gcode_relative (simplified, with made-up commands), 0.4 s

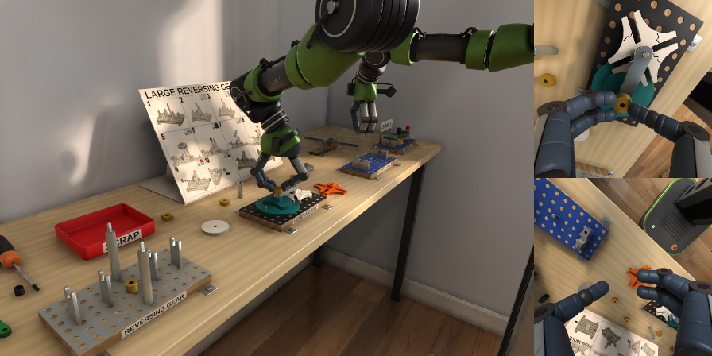R 373 -274 953, 0 0 -100, -69 72 0, 33, tips 0 -26 129, 12 24 130, -12 24 130. L 423 35 861, 1 1 -100, -95 -30 -1, 13, tips 0 14 126, 12 -17 131, -12 -15 130. Base. Camera -19 660 1177, 57 -75 -35, -79 -61 2

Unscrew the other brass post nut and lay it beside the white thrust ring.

T1 G91 G1 X-0.3 Y0.1 Z0.2 A0.0 B0.0 C0.0 S33.4
T2 G91 G1 X0.4 Y-1.2 Z0.3 A-0.2 B-0.1 C51.5 S0.0
